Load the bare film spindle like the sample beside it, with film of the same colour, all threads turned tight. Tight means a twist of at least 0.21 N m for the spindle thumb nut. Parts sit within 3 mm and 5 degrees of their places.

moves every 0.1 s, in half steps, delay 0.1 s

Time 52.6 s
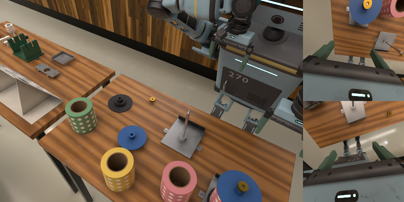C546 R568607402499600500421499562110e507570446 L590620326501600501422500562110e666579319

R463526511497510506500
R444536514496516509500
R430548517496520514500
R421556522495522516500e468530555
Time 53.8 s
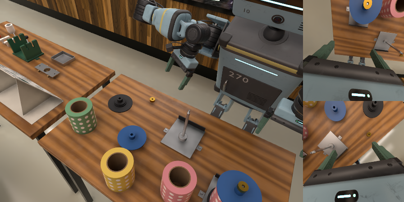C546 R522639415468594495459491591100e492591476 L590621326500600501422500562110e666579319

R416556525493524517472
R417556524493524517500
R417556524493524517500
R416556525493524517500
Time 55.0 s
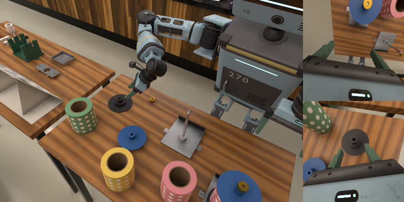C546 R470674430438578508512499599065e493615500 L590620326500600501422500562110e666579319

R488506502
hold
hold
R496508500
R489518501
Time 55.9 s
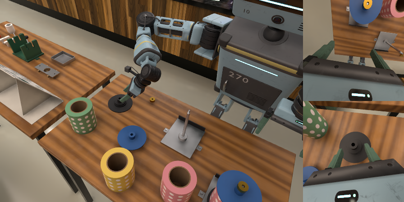C546 R464682431436577509514500599065e492618500 L590620326501600501422500562110e666580319

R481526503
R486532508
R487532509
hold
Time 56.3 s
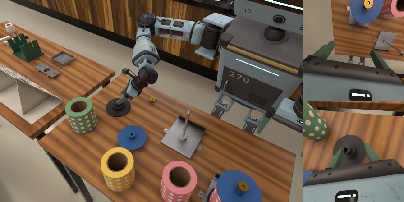C546 R460685431435575505513504599063e493618500 L591620326500600501422500562110e666579319

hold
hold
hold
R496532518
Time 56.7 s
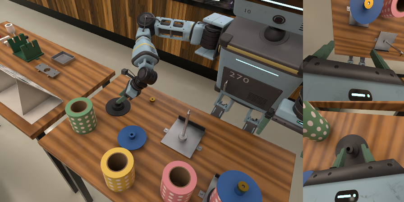C546 R460685430434575505513505599047e492619500 L591621326500600501422500562110e666580319

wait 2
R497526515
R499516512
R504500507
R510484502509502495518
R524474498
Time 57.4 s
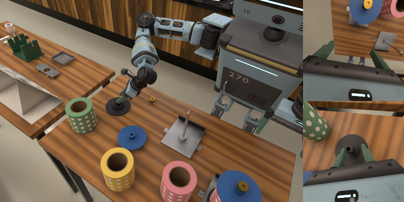C546 R460685431436576507514502599046e492618500 L590621326501600501422500562110e666580319

R537470496e498486492
R531478486
R514484472
R503494471
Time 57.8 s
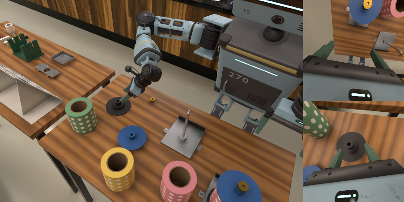C546 R466679429436576509514500599065e492616498 L591620326500600501422500562110e666580319

R496498480
R497500490
hold
R500502500
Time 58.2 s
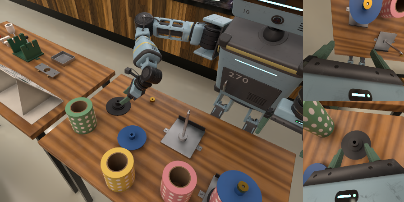C546 R466678424436577509514500599065e490615493 L590620326500600501422500562110e666580319

hold
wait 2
R500500504
R500502509
hold
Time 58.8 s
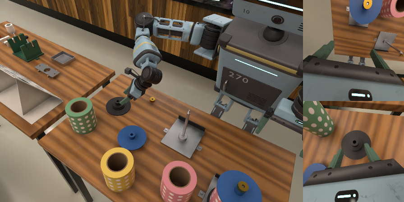C546 R466678425436577509514500599065e490615493 L590620326500600501422500562110e666580319

hold
R500500500
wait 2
R495506503
R488514504
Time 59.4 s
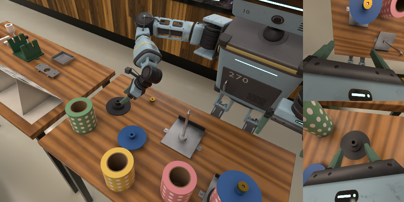C546 R466678425436577509514500599065e491616494 L590620326501600501422500562110e666580319

R480526504
R472534503500500500481
R472534503
R477528503
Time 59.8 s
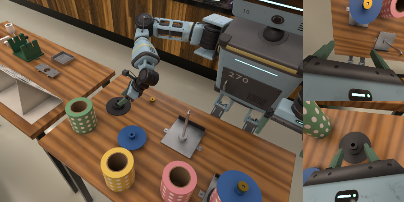C546 R462684426437577509514500599055e491617494 L590620326500600501422500562110e666580319

R481522503
R488516502
R494510501
hold
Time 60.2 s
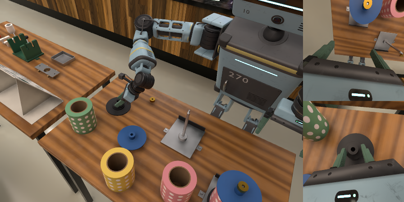C546 R457689427437577509514500599046e490618494 L590620326500600501422500562110e666580319

hold
R500498500498500501480
hold
R500500500500500500500
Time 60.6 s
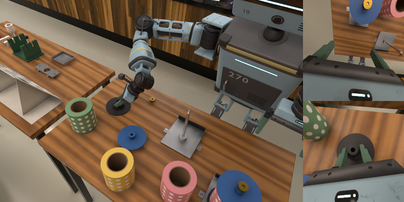C546 R457689427436577509514500599032e491619494 L590620326500600501422500562110e666580319

hold
R500500500500500500496
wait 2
R500490500
R501478497
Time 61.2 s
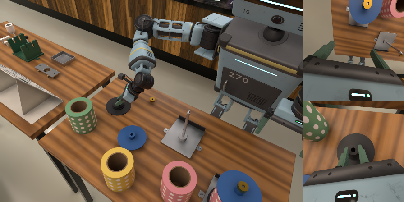C546 R457689427436577509514500599028e491619494 L590620326501600501422500562110e666580319

R505466488
R512458475
R522458452e490478456
R531462431
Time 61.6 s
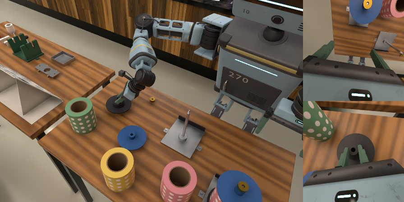C546 R459681423436577509514501599028e490617493 L590620326501600501422500562110e666580319

R536462419
R539460416
R540460415
R540460415
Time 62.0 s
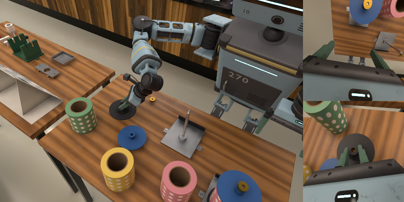C546 R467673406436577509514500599028e488612477 L590620326501600501422500562110e666580319

R541460416
R543460416
R549458417e519476413
R554458423e524476417
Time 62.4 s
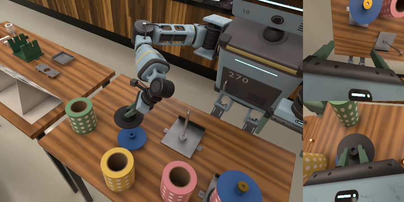C546 R476664387436577509514500599028e489609458 L590620326501600501422500562110e666580319

R560458429e527474424
R566458433e536456424
R573456441e545434428
R576458448e551432434 Le500500500
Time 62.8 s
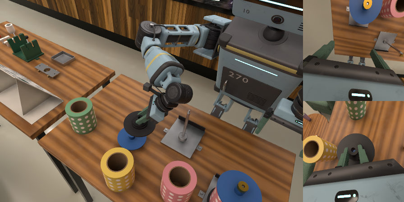C546 R490655372436577509514500599028e496601440 L590621326501600501422500562110e666579319

R582458454e555440441
R584460457e559444445
R583458460e561450449
R584458462e568450452
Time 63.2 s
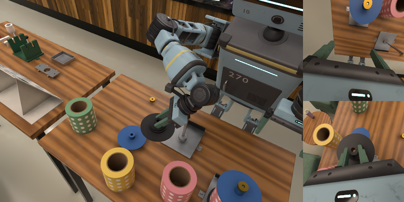C546 R508646362436576509514500599028e508588426 L590621326501600501422500562110e666580319

R587460460e568460454
R586462461e571468455
R574464465e567466469
R562470471e557476474
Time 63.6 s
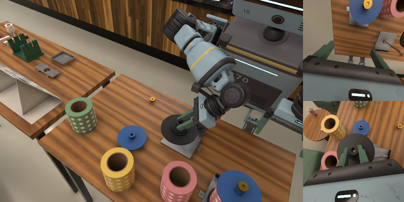C546 R527637354436576509514500599028e523579415 L590620326501600501422500562110e666580319

R541480480
R525486487
R511496494
hold
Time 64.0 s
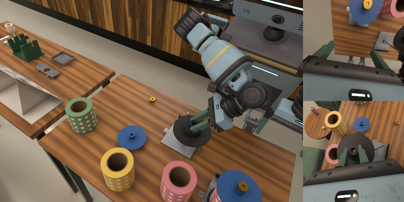C546 R535633350436577509514500599028e532576411 L590620326501600501422500562110e666579319

hold
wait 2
R500500509
R500500521
R502502538
